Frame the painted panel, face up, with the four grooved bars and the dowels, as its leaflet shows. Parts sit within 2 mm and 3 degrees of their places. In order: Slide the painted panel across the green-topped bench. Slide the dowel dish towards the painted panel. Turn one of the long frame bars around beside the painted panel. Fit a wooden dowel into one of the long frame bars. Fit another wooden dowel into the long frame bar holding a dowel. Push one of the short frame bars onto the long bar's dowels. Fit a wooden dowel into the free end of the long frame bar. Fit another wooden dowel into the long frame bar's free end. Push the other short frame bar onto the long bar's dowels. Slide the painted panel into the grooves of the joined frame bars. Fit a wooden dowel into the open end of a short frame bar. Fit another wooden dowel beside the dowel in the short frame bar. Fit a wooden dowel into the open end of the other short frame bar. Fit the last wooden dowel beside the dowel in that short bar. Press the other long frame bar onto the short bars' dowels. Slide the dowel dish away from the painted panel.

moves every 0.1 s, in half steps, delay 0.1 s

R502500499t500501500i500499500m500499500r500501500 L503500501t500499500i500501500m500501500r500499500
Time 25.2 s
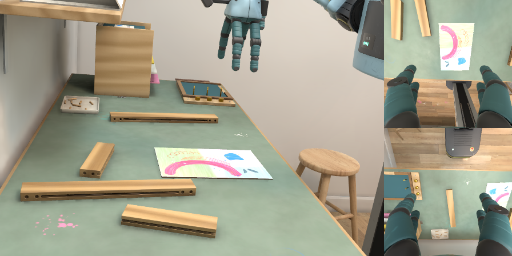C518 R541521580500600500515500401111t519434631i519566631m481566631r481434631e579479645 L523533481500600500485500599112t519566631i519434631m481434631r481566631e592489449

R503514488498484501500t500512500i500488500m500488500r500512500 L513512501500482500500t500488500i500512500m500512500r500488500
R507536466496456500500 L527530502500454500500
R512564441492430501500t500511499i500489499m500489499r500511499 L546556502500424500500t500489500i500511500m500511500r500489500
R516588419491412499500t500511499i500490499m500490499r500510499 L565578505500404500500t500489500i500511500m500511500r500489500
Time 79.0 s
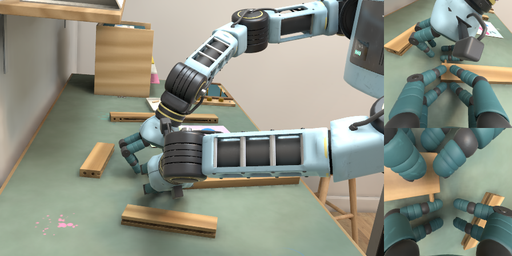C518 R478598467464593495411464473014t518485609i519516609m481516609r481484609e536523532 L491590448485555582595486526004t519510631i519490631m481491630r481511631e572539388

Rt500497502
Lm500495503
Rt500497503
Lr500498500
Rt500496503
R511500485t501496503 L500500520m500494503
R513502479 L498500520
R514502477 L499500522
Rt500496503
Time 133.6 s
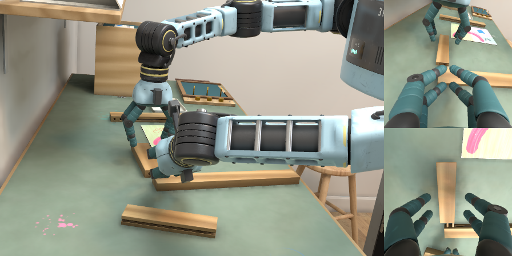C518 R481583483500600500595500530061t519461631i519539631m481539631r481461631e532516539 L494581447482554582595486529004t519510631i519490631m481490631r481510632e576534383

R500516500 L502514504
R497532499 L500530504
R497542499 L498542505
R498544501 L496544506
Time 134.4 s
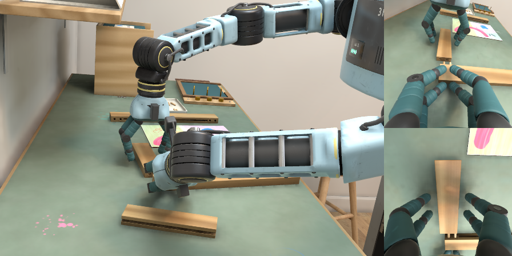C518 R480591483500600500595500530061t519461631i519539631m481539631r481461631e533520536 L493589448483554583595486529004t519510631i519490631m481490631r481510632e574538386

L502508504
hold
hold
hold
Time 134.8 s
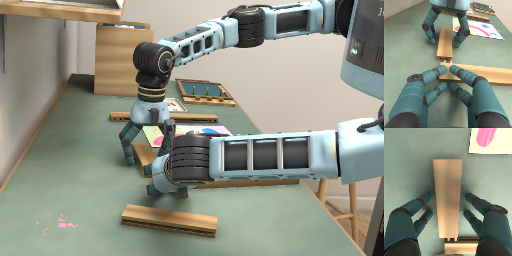C518 R480593483500600500595500530061t519461631i519539631m481539631r481461631e534521535 L492590448482554583595487529004t519510631i519490631m481491631r481510632e574538387

Lm500499501
Rt500512500i500488500m500488500r500512500
hold
Rt500512500i500488500m500488500r500512500 Lm500498501
Rt500504499i500493499m500494499r500507499
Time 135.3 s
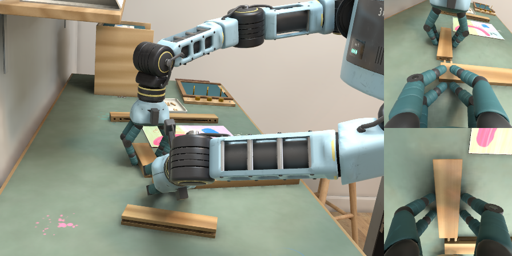C518 R480593483500600500595500530042t519471631i519530631m481530631r481470631e534521535 L492590448482554583595487529004t519510631i519490631m481491631r481510632e574539387

Rt500514496i500478493m500479494r500522493
Rt500525490i500462482m500462483r500537483 Lm500498502
Rt500531486i500455474m500455475r500545475 Lm500497502
Rr500544475
hold
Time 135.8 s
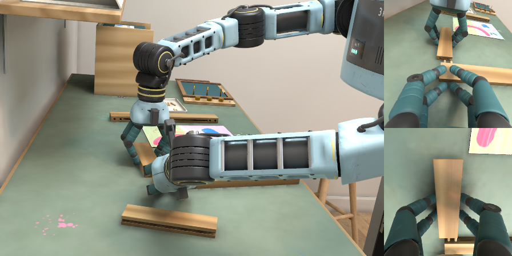C518 R480593483500600500595500530035t519475630i519526631m481526631r481475631e534521535 L492590448482554583595487529004t519510631i519490631m481491631r481510632e574538387

hold
R506500504
R513498505
R518498507 Lm500496502
R518498507
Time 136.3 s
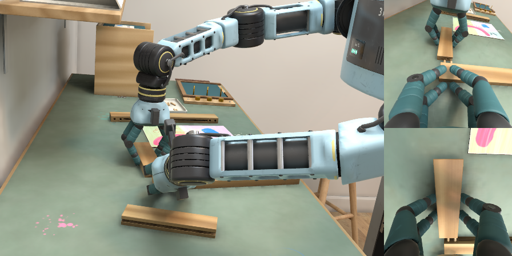C518 R480593483500600500595500530034t519475630i519526631m481526630r481475631e533521536 L492590448482554583595487529004t519510631i519490631m481491631r481510632e574538387

hold
R508500503
hold
Lm500495501
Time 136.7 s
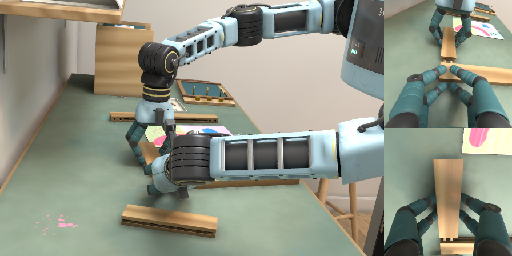C518 R483593483500600500595500530034t519475630i519526631m481526631r481475631e533521539 L492590448482554582595487529004t519510631i519490631m481491631r481510632e574538387

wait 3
Lm500495502
hold
hold
R504500500500502500500
R506500498
R508500492 Lm500495503
R508500488
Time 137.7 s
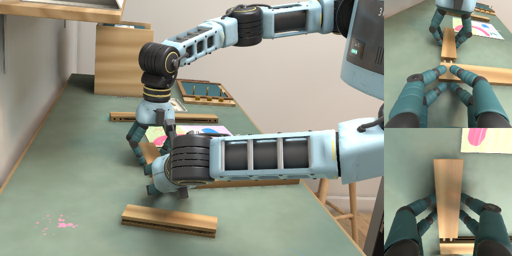C518 R483594483500600500596500529034t519475630i519526631m481526630r481475631e533521539 L492590448482554583595487529004t519510631i519490631m481490630r481510632e574538387

R507500486
R507498486 Lm500494502
R506498484 Lm500494502
R508498483
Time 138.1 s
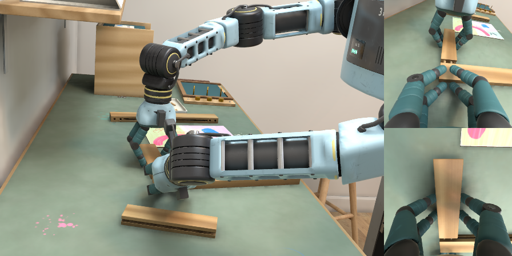C518 R484594481500600500596500529034t519475630i519526631m481526630r481475631e533521537 L493590448482554582595487529004t519510631i519490631m481490631r481510631e574538387

hold
Lr500501500
hold
R505498491
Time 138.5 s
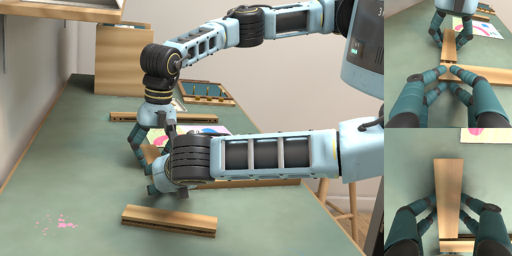C518 R484594480500600500596500529034t519475630i519526631m481526630r481475631e533521536 L493590448482554582595487529004t519510631i519490631m481490631r481509631e574538387

Rt500529488i500455474m500455474
hold
Lr500501501
hold
Lm500493502
hold
Rt499522492i500464483m500464483r500535484 Lr500502501
R504498498t500508498i500487496m500487496r500513496
R502498504t500499500i500501500m500501500r500499500
Rt500497500i500503500m500503500r500497500 Lm500494503
R499496509t500496500i500505500m500505500r500496500
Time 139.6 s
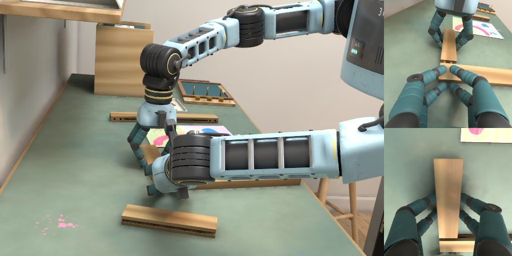C518 R484594480500600500596500529037t519474630i519528631m481527631r481473631e533521536 L493590448482554582595487529004t519510631i519490631m481490631r481509631e574538387

R491496539t500493500i500506500m500506500r500493500
R479498574 Lm500493503
R472498601500502500500t500497500i500502500r500496500
R468498614t500499501
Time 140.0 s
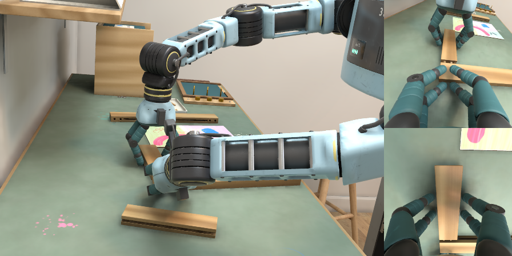C518 R483593484500600500596500529050t519467630i519533631m481533631r481467631e533521540 L493590448482554582595487529004t519510631i519490631m481490631r481511631e574538387

R469498616 Lr500500501
R471498610500502500500 Lr500500501
R479498583 Lr500500499
Lm500493502r500500499
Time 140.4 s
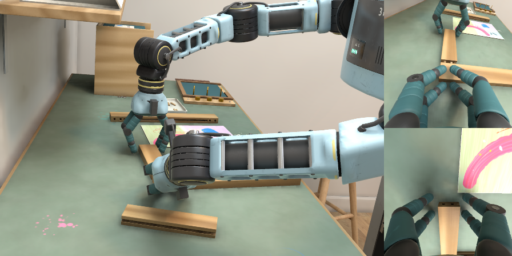C518 R478593502500600500596500528051t519466631i519534631m481534631r481466631e532520553 L492590448482554582595487529004t519510631i519490631m481490631r481510632e574538387

hold
hold
hold
Lm500494502
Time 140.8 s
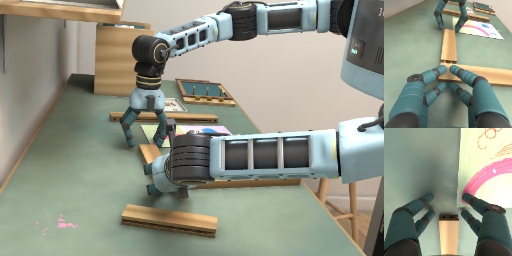C518 R476593508500600500596500527051t519466631i519534631m481534631r481466631e532520557 L492590448482554582595487529004t519510631i519490631m481489631r481510631e574538387

hold
R500500500
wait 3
Rt500506500i500494500m500494500r500506500 Lm500495502
Rt500512500i500488500m500488500r500512500
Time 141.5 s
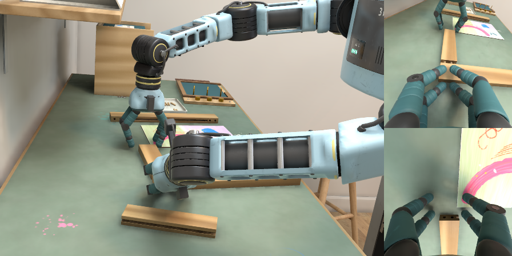C518 R476593507500600500596500527051t519466631i519534631m481534631r481466631e532520556 L492590448482554582595487529004t519510631i519490631m481489631r481510631e574538387

Rt500512500i500488500
Rt500512500i500488500m500489500r500512500
Rt500505500i500489500m500489500r500511500
Rt500505500i500496500m500496500r500504500
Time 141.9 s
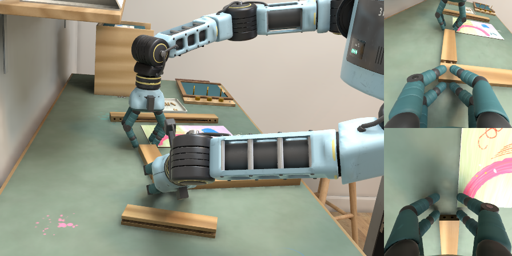C518 R476593507500600500596500527026t519479631i519522631m481523631r481478631e532520556 L492590448482554582595487529004t519510631i519490631m481490631r481510631e574538387

Rt500504500i500495500m500496500r500504500
Rt500504499i500496499m500496499r500504499
Rt500512495i500481492m500481492r500519492
Rt500504499i500495499m500495499r500505499
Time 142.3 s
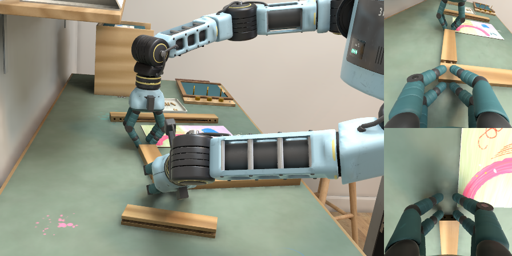C518 R476593507500600500596500527015t519484631i519516631m481517631r481483631e532520556 L492590448482554582595487529004t519510631i519490631m481490631r481510631e574538387

Rt500510496i500486494m500486494r500514494
Rt500495503i500508504m500507504r500493504
Lm500496502
hold
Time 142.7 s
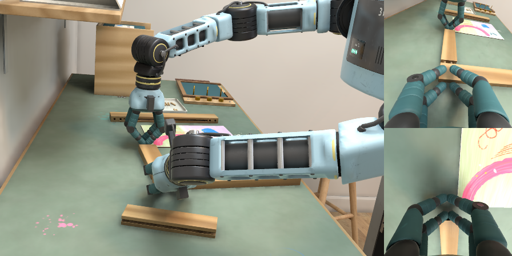C518 R476593507500600500596500527000t519492629i519506628m481507628r481493628e532520556 L492590448482554582595487529004t519510631i519490631m481490631r481510631e574538387

Rr500496501
hold
R500500500i500501500
R503500497 L502506506
R505500491 L501506508
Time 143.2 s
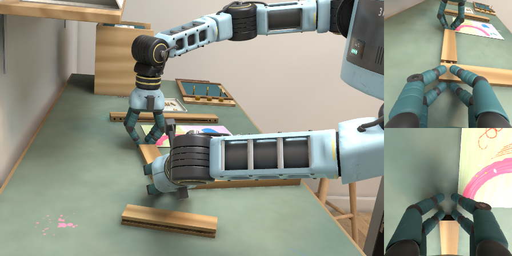C518 R476593507500600500596500527010t519486631i519513631m481514631r481486631e532520556 L492590448482554582595487529004t519510631i519490631m481490631r481510631e574538387

R505500487 L500506511
R506500484 L499506513
R506500484 L500506515
R507500480 L499506518r500500501
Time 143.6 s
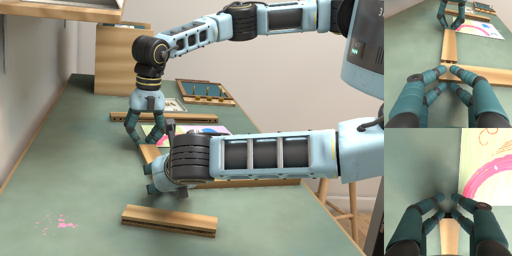C518 R476593506500600501596500527011t519486631i519514631m481514631r481486631e532520555 L492590448482554582595487529004t519510631i519490631m481490631r481510631e574538387

R509500476 L498506520m500495502
R510500472 L499506522
R511500469 L498506525
R511500469 L497506528
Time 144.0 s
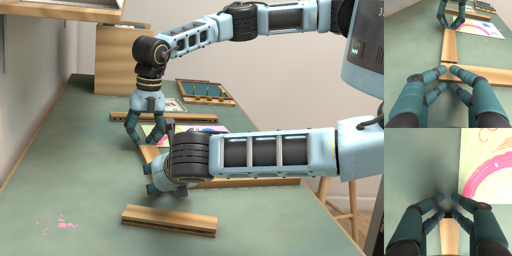C518 R477593505500600501596500527011t519486631i519514631m481514631r481486631e532520554 L492590449482555582595487529004t519510631i519490631m481490631r481510630e574538387

R511500469 Lr500500502
Rm500501500
hold
hold
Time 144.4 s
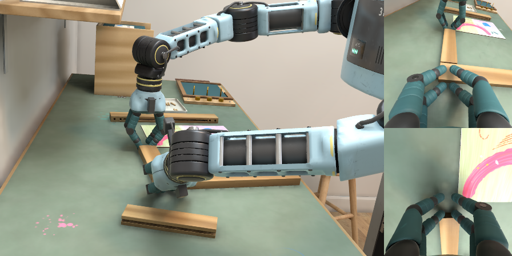C518 R477593504499600502596500527011t519486631i519514631m481514631r481486631e532520553 L492590449483556581595487530004t519510631i519490631m481490631r481509630e573538387

Rm500501500 Lr500501503
hold
Rr500500501 Lm500496503
Lr500502503
hold
Lr500503503
hold
L496506530
R512500471 Lr500503503
Rr500499500
R513500468 L494506533
Lr500504503
hold
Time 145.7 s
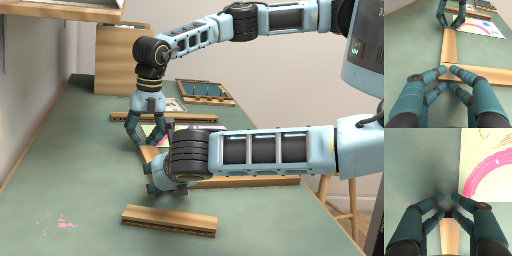C518 R477593504499600502596500527011t519486631i519514631m481514631r481486631e532520553 L492590449483556581595486529004t519510631i519490631m481490631r481509631e573538387

Lm500496502
hold
Lr500504504
Lr500505504
Rr500499500
hold
hold
Lr500506504
Rm500501501
R511500469
hold
Lr500507504
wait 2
Rm500502500
hold
Rr500499500 Lr500508504
Rr500500501
Rr500500501
Lm500496502r500508505
Rr500499500
R512500473 L496506530
R509500485 L499506518
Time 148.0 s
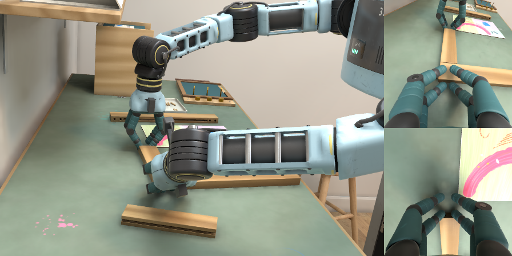C518 R477593504499600502596500527011t519486631i519514631m481514631r481486631e532520553 L492590449483556581595486529004t519510631i519490631m481490631r481509631e573538387

R504500498 L502506506r500509505
R500500511m500501501 L503506503
R497496523 L508504503
R497478528 L532488504
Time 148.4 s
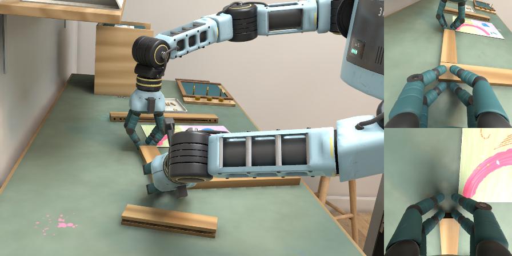C518 R477593504500600500596500527011t519486631i519514631m481514631r481486631e532520554 L492590448483555582595486529004t519510631i519490631m481490631r481510633e573538387

R495456528 L566470507502500499500r500507502
R496438526m500499500 L608460515r500500499
R499434522m500499499 L643458524501502497500m500502499r500495497
R500450515 L668468532m500503498r500493496e601454426
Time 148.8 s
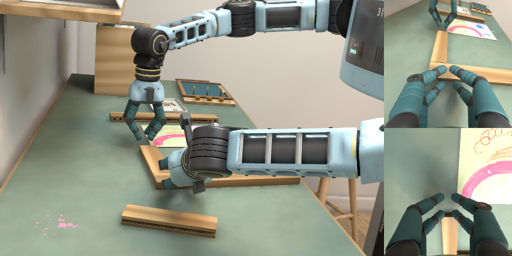C518 R475587508500600500596500527011t519486631i519514631m481515632r481486631e532517558 L502587449482554582595486529004t519510631i519490631m481487633r481516635e580537381

L679478541503504497500
L681486547
L682494548503504497500
L674502550
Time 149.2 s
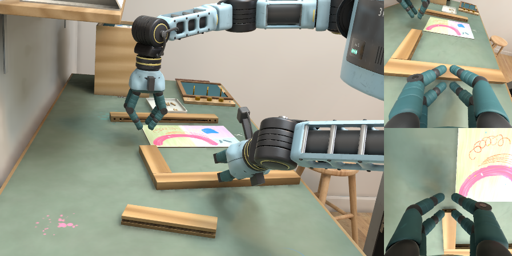C518 R475582510500600500596500527011t519486631i519514631m481514631r481486631e532515560 L529583455483554582595486529004t519510631i519490631m481490631r481511631e596530370

L661506551503504497500
L636512548
L610516544
L581522537501502497500
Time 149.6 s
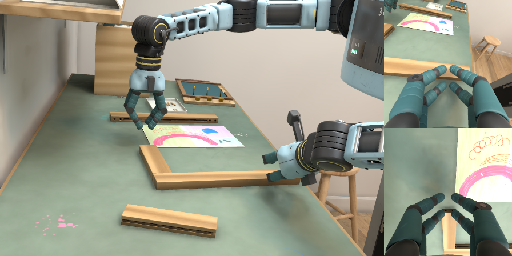C518 R475582510500600500596500527011t519486631i519514631m481514631r481486631e532515560 L553585463485554583595484528004t519510631i519490631m481490631r481510631e608524366

L555526533
L531522528
L515516524
L506512515
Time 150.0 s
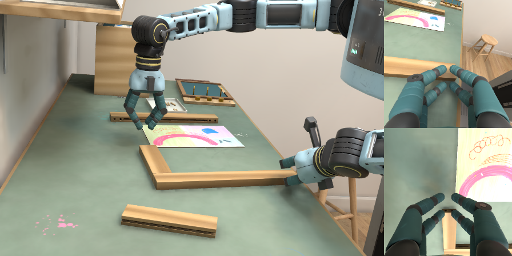C518 R475582510500600500596500527011t519486631i519514631m481514631r481486631e532515560 L561589467486554583595483527004t519510631i519490631m481490631r481510631e610525366

L501510508
L502508504
hold
hold
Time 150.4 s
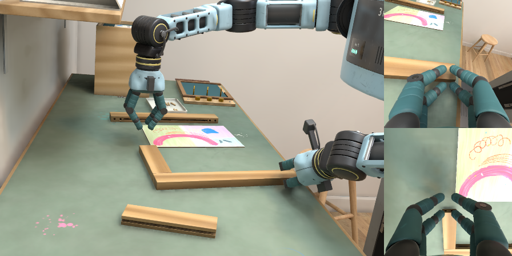C518 R475582510500600500596500527011t519486631i519514631m481514631r481486631e532515560 L561590469486554583595483527004t519510631i519490631m481490631r481510631e609527367

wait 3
R503498501t500497501i500503501m500503501r500498501
Rt500484504i500515504m500515504r500485504
Rt500466504i500534504m500533504r500467504
Rt500459500i500544500m500544500r500456500
Rt499464495i500539496m500539496r500461496 Lm500500501
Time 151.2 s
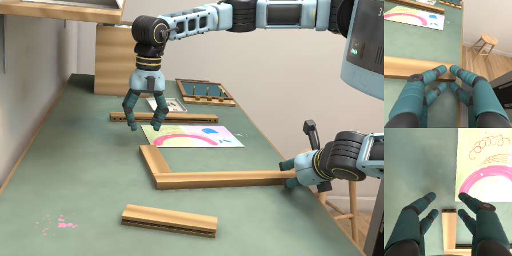C518 R475582510500600500596500527056t519462636i519535636m481534635r481465636e532515560 L561590469486554583595483527004t519510631i519490631m481490631r481510631e609527367

Ri500524495r500476495
hold
Rm500504499
Rt500499500
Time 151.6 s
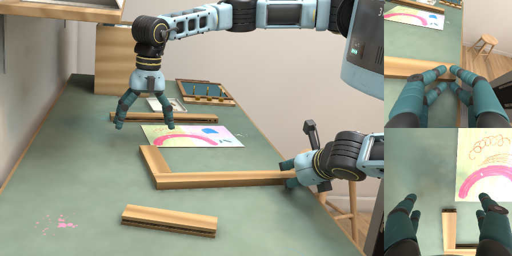C518 R475582510500600500596500527111t518434631i519565631m481566631r481435631e532515560 L561590469486554583595483527004t519510631i519490631m481490631r481510631e609527367

R504496514500484500500t500513500i500489500m500488500r500512500
R507492532501458497500i500488500
R511490556505430496500t500511500i500489500m500489500r500511500
R515490576506406493500t500511499i500490499m500490499r500510499 Lm500499500
R519494594505392491500t500512495i500489499m500489499r500511498
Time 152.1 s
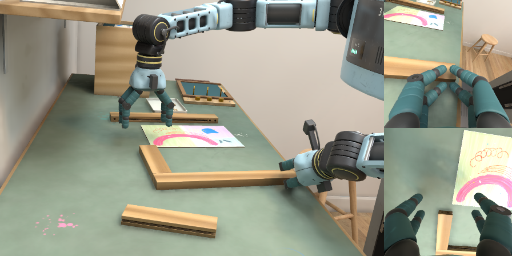C518 R476582512500600501592499538093t518446631i519556632m481556631r481445632e532514563 L561590469486554583595483527004t519510631i519490631m481490631r481510631e609527367

R523496610504384489500t500512490i500489494m500489494r500511493
R525500624504382489500t500517483i500487487m500487487r500514486
R527502634503382488500t500514485i500484483m500484483r500516483 Lm500499500
R528504642503382486500t500510489i500486485m500486485r500513486
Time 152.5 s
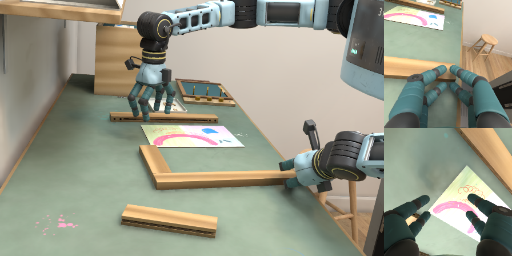C518 R479581529503600505550494586060t519464621i519541626m481541626r481460625e536513574 L561590469486554583595483527004t519510631i519490631m481490631r481510631e609527367

R529506649502380484500t500508494i500490489m500490489r500509490
R530506652502380484500t500509497i500492493m500491493r500508494
R530508652501380482500t500509499i500492497m500492497r500508497
R531512650500382480500i500490498m500490498r500510498
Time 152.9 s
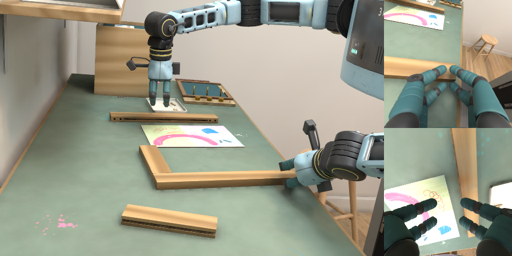C518 R483582552506599509488492599032t519477610i519526611m481526611r481474611e543512588 L561590469486554583595483527004t519510631i519490631m481490631r481510631e609527367

R529514644499382478500t500504499i500497498m500498498r500502498
R528516636498382479500t500508495i500490493m500490493r500509493e541494545
R526518626497382477500t500503498i500496498m500496498r500504498
R522520612496384476500t500505497i500490495m500490495r500510495
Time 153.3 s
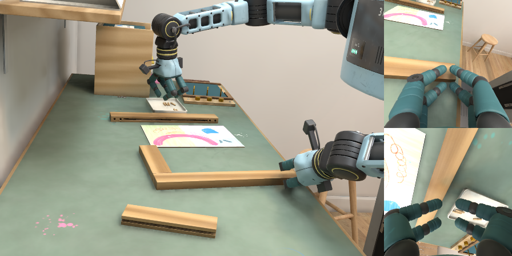C518 R487584575509599513431497572016t519486608i519518607m481518607r481482607e551512597 L561590469486554583595483527004t519510631i519490631m481490631r481510631e609527367

R520520598496384476500t500496503i500501504m500501504r500499504
R517524580497398477500i500503504m500503504
R513526562497422482500r500496504
R511524541499450487500
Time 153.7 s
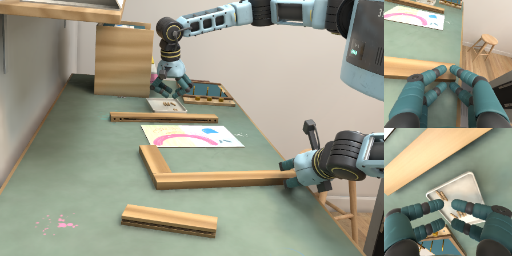C518 R490587591512598517402509518012t519485608i519514608m481514608r481486608e555512601 L561590469486554583595483527004t519510631i519490631m481490631r481510631e609527367

R505516522499474494500i500501500
hold
hold
hold
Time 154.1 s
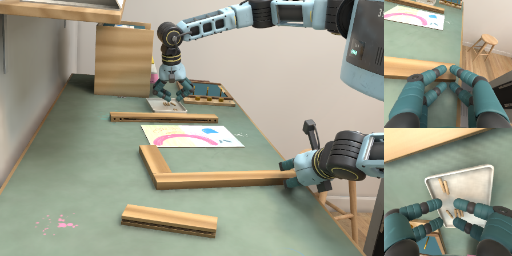C518 R491590597513597519401514497015t519484609i519516609m481516609r481484609e555513602 L561590469486554583595483527004t519510631i519490631m481490631r481510631e609527367

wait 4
Lm500499501
hold
hold
R501510497
R500522496500498500500
R501530493
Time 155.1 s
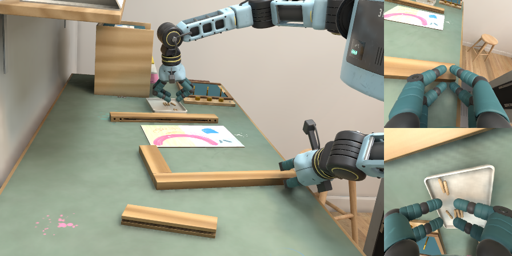C518 R491591597513597520401514497016t519484609i519516609m481516609r481484609e555513602 L561590469486554583595483527004t519510631i519490631m481490631r481510631e609527367

R500530496
R501526497
R502522499
hold
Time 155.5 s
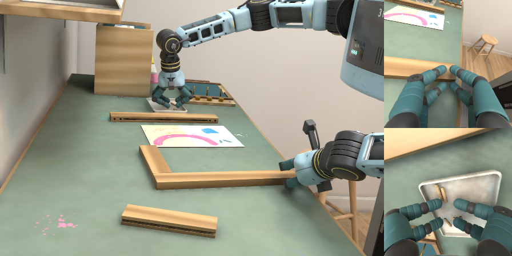C518 R491596596513597520401514496016t519484609i519516609m481516609r481484609e554515600 L561590469486554583595483527004t519510631i519490631m481490631r481510631e609527367

hold
hold
hold
Rt500504501i500495500m500495500r500505500
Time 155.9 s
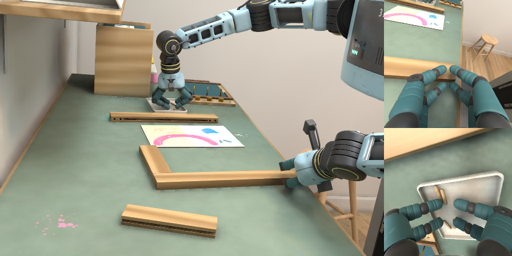C518 R491597596513597519401514496015t519485608i519516609m481516609r481484609e554515600 L561590469486554583595483527004t519510631i519490631m481490631r481510631e609527367

hold
Rt500504501i500495500m500495500r500505500
Rt500504501i500495500m500495500r500505500
Rt500504501i500495500m500495500r500505500
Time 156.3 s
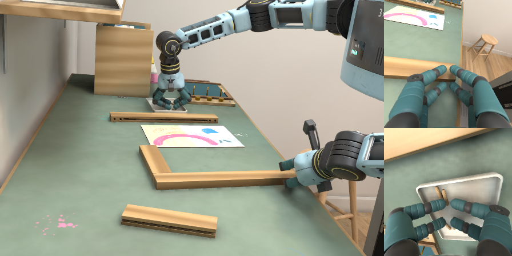C518 R491597596513597519401514496005t519490608i519511609m481511609r481489609e554515600 L561590469486554583595483527004t519510631i519490631m481490631r481510631e609527367

Rt500504501i500495500m500495500r500505500
Rt500504501i500495500m500495500r500505500
Rt500501500i500497498m500496498r500503498
Rt500501498i500497497m500496496r500504496
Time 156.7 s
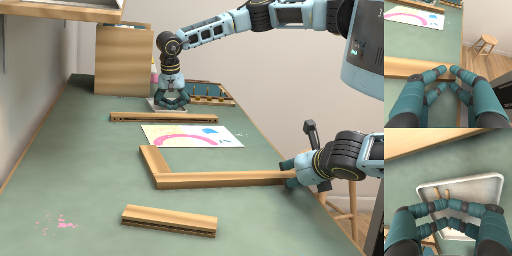C518 R491597596513597520401514496000t519494609i519507609m481507610r481493610e554515600 L561590469486554583595483527004t519510631i519490631m481490631r481510631e609527367

Rt500503497i500495496m500495496r500505496 Lm500499500
hold
Rt500504498i500495498m500495497r500506497
Ri500494497m500494496r500506496
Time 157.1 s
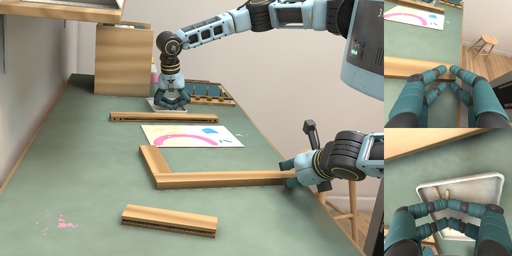C518 R491597596513597520401514496000t519494608i519507608m481506609r481494609e554515600 L561590469486554583595483527004t519510631i519490631m481490631r481510631e609527367

hold
Rt500505497i500493496m500493495r500507495
hold
Rt500506496i500492494m500492494r500508494
